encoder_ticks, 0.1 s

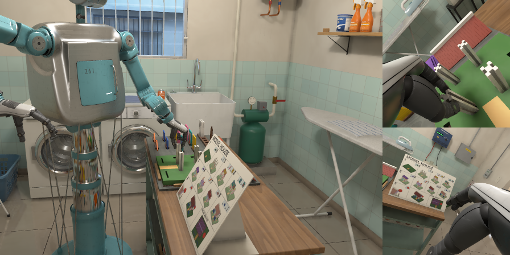R joints -1 113 -49 108 -144 -34 -121, 337 -431 1129, 16 36 -92, 88 38 30, 96, tips 15 -12 123, 21 106 124, 4 106 125. L joints 11 23 -38 104 -11 -94 84, 398 237 929, -2 -1 -100, -68 -73 2, 7, tips 15 -30 124, 16 -58 126, 7 -45 63. Torso joints 496. Base. Camera 1279 -980 1450, -53 80 -27, 83 56 4
2031,3336,1493,3274,413,1662,674,96,15,-12,123,21,106,124,4,106,125,2171,2315,1621,3235,1919,980,2999,7,15,-30,124,16,-58,126,7,-45,63,496,0,0,2048

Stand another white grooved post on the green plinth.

2031,3336,1493,3274,413,1662,674,96,15,-12,123,21,106,124,4,106,125,2166,2310,1618,3210,1912,1005,3007,0,16,-39,122,18,-48,123,7,-45,62,496,0,0,2048
